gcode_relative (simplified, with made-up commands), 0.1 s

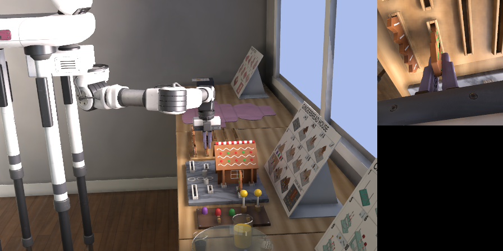R 667 138 854, 0 0 -100, 100 2 0, 7. Base. Camera 589 -1731 1529, 0 95 -30, 100 -1 -4

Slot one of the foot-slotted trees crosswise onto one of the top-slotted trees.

G91 G1 X-0.6 Y0.0 Z10.1 A0.0 B0.0 C0.0 S4.5
